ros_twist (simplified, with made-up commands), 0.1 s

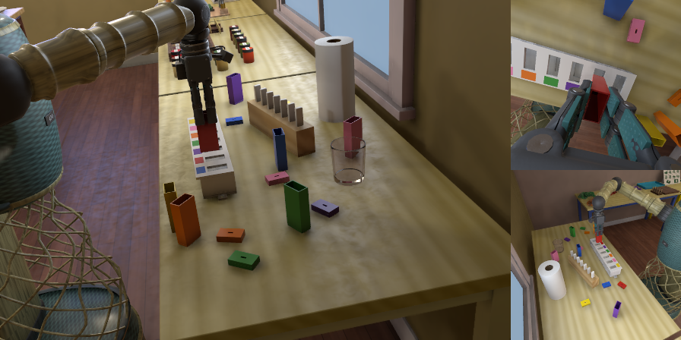R 655 -209 175, -1 0 -100, 14 -99 0, 24. Camera 802 -1383 604, -3 89 -45, 99 -2 -11

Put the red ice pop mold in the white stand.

twist: {linear: {x: 0.023, y: -0.005, z: -0.010}, angular: {x: -0.01, y: -0.04, z: 0.04}}
gripper: {position: 0.019}
